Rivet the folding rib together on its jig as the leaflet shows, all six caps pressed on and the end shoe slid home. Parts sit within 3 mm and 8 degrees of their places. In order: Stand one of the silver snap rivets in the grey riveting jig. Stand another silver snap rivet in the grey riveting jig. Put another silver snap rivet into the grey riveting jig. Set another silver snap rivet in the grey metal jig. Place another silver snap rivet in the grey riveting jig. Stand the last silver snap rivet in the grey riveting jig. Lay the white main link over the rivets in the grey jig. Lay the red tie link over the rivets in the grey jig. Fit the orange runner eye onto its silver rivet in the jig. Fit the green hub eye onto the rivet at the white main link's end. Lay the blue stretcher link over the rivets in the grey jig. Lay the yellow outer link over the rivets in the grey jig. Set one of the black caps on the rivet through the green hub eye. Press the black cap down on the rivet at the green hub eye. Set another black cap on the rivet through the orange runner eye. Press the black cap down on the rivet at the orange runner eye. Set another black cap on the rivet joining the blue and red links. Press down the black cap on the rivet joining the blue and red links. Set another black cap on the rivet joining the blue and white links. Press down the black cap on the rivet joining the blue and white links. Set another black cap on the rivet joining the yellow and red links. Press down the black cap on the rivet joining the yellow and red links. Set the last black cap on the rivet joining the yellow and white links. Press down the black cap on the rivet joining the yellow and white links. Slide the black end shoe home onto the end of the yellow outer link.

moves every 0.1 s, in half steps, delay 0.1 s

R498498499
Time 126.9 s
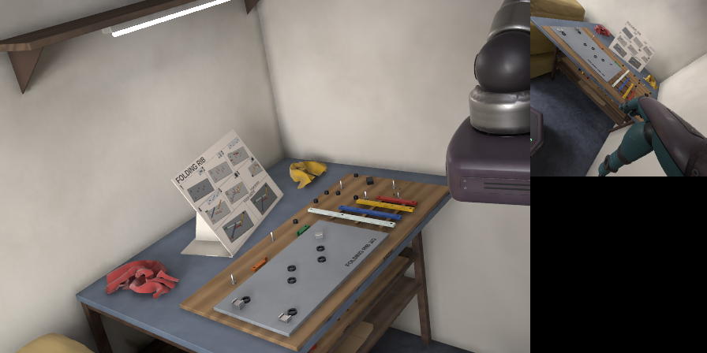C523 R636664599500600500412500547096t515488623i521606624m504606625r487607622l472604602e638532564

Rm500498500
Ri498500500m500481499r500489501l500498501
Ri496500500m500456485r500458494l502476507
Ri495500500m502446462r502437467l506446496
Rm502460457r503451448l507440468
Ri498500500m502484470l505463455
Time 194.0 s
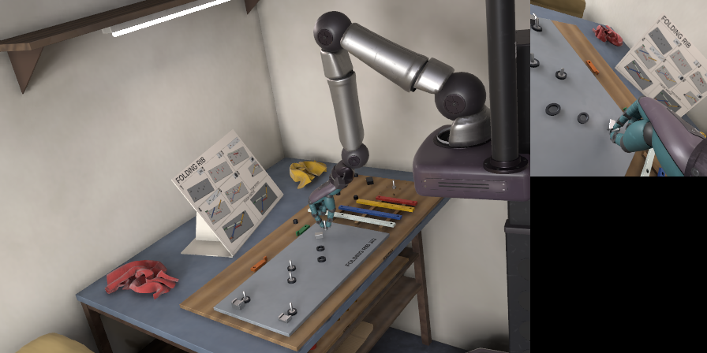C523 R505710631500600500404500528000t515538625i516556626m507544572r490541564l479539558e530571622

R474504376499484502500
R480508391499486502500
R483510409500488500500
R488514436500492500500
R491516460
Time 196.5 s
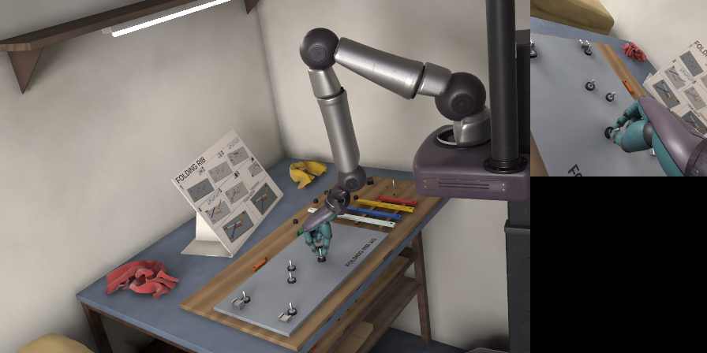C523 R500716607500600500402500518000t515538625i516556626m507544572r490541564l479539558e521577605

R502510501t500501499m500500499
R502506501t500501500i500499500
Rt500499500i500501500m500500501
Rt500497500i500503500m500500501
Rt500495500i499505500
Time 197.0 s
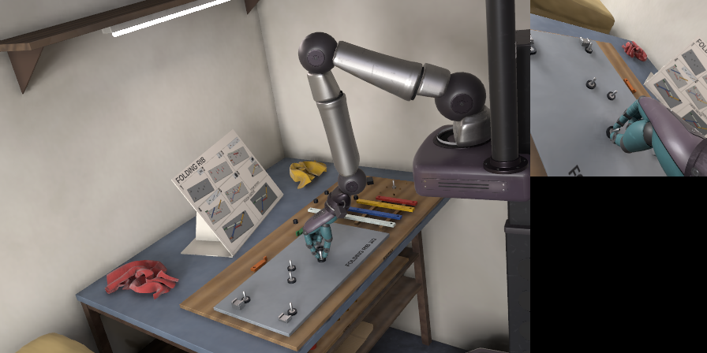C523 R500718607500600500402500518000t515536625i516557626m507544573r490541564l479539558e520579605

Rt500494500i499506500m500500501r500500501l500500501
Rt500496500i499504500r500500502
Rl500500501
Rl500500501
Rm500500501
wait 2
R503478500i500499500
R506460505
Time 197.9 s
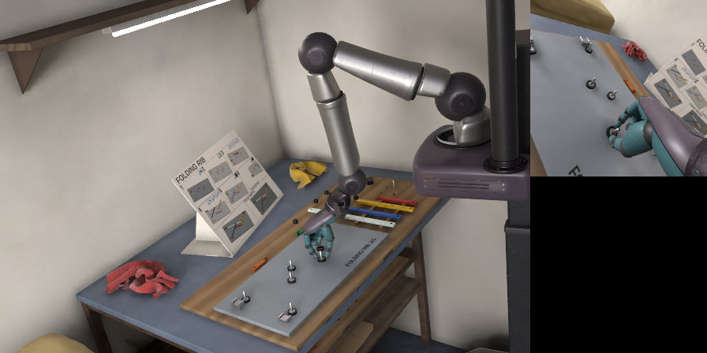C523 R500718607500600500402500518008t515531625i515563626m507544574r490541565l478539559e520578605

R521450528500510500500
R542458557500520500500
R563472587500532500500
R574484606500538500500
R581490617500542500500
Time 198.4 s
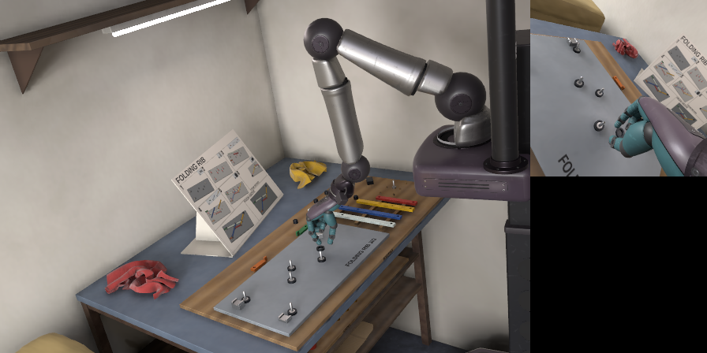C523 R506710616500600500405500530007t515531625i515562626m507544574r490541565l478539559e526571612

R582496618500542500500
R585498618500544500500
R585500618500544500500
R584498619500544500500
R584498619500542500500
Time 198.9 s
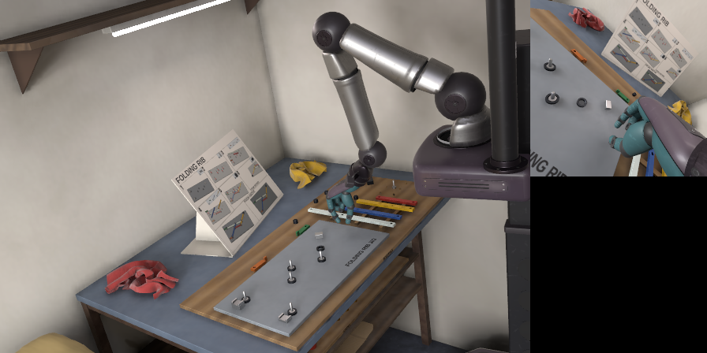C523 R523709640500600499418500557007t515531625i515562626m507544574r490541565l478539559e533571628

R584498619500544500500
R584500619501542498500
R584500619501544498500e546504555
R582498618501544498500e547504551
R582498618502544501500e549502550
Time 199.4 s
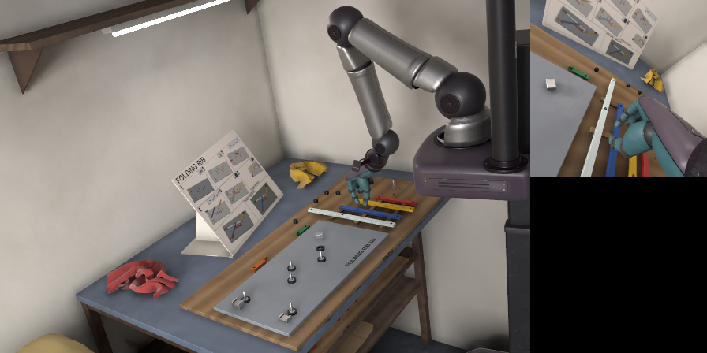C523 R540709665500600499440501580007t515531625i515562626m507544574r490541565l478539559e544572642

R585498618502544501500
R585500618500542500500
R583500616501542498500
R580502614501542498500
R575504607501540498500
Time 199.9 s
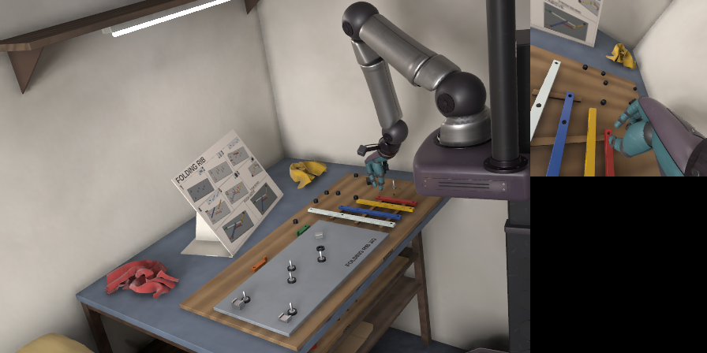C523 R557709690500600500467500594007t515531625i515562626m507544574r490541565l478539559e555573652

R567506593500536500500
R555508578500530500500
R540512556502520501500
R526516534501512498500
R515514517501506498500
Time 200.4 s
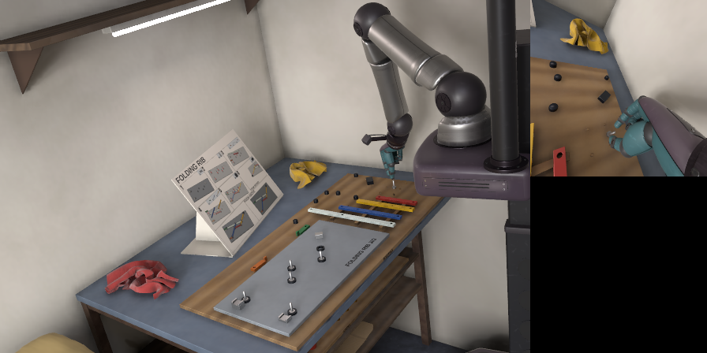C523 R569711708500600499488501599007t515531625i515562626m507544574r490541565l478539559e561577658

hold
hold
hold
hold
hold
hold
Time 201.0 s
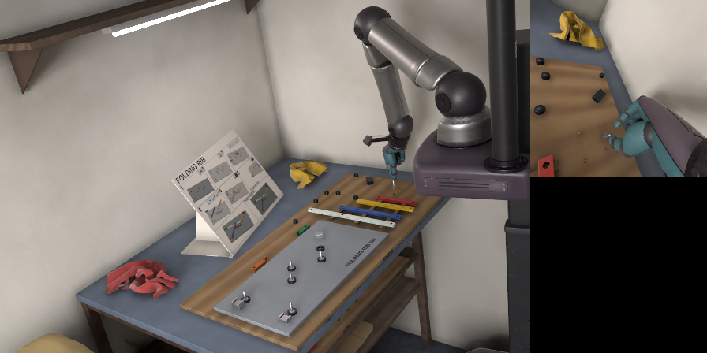C523 R570713709500600500490500600007t515531625i515562626m507544574r490541565l478539559e561578658

R501498496
hold
R500498497
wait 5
R503512497
R503524497
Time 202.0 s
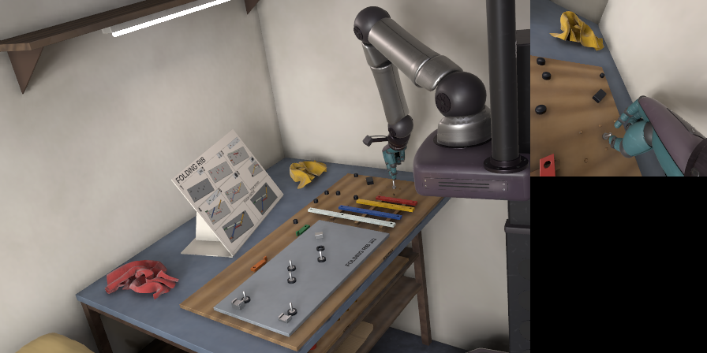C523 R570713709500600500490500600007t515531625i515562626m507544574r490541565l478539559e560578658

R501534496500502503500
R501534498
R501528498
R501520498500500500500t500506500i501493500
hold
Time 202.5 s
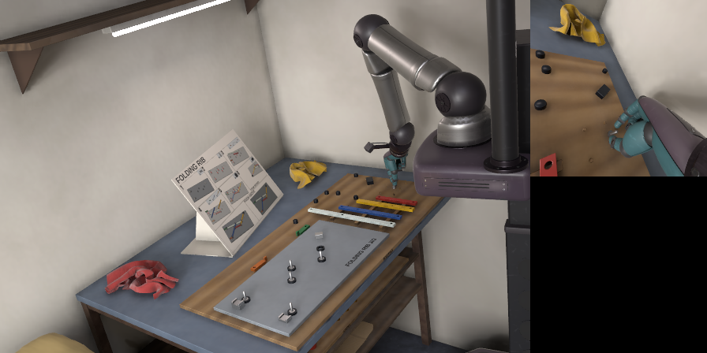C523 R570720709499600500491500600005t515532625i515561626m507544574r490541565l478539559e560584661

R500506497t500506499i501492499
R501502498t500506500i501493499
Rt500502499i500497499
Ri501497499m500500498r500500499l501500499
hold
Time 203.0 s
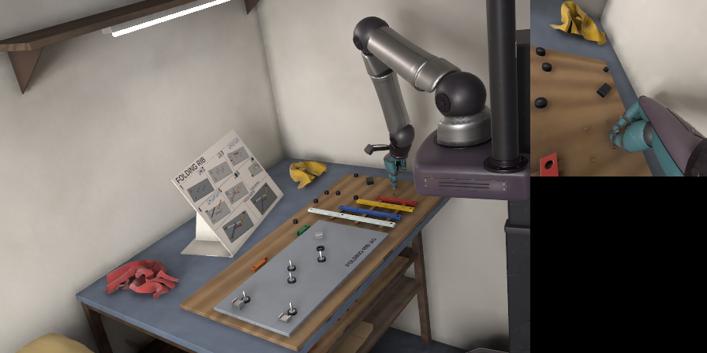C523 R570720709500600500491500600000t515535625i516553626m507544574r490541565l479539559e560585661

Rm500500498r500500498
Rt501504499l500501499
hold
hold
R498482493500498500500
R490464484500494500500
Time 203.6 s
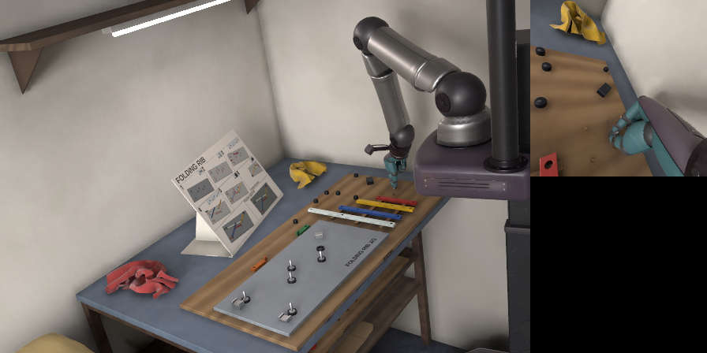C523 R570720708500600499491501600000t515534625i517552626m507544572r491541563l479540558e560585661

R472450462502486501500
R452450438502478501500
R433460415500468500500
R421472400500462500500
R415484392500460500500e443478449
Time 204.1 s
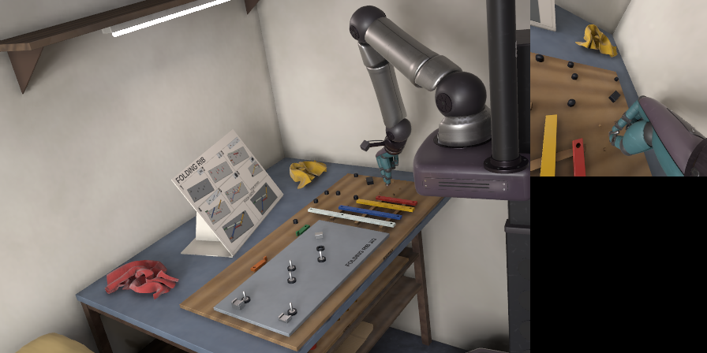C523 R560711696500600500474500597000t515534625i517552626m507544572r491541563l479540558e556575654

R414490390500458500500
R413494388500458500500
R413496388500458500500
R413498388500458500500
R413500388500458500500
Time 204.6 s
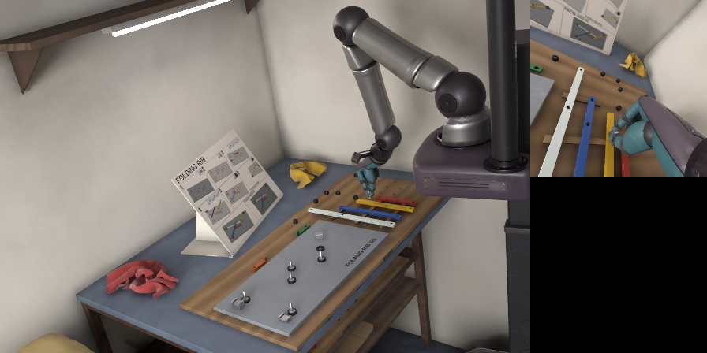C523 R541710673500600500447500585000t515534625i517552626m507544572r491541563l479540558e543573642

R413500388499458502500
R413500388499458502500
R416500388500458500500
R414500390500458500500
R414500390500458500500
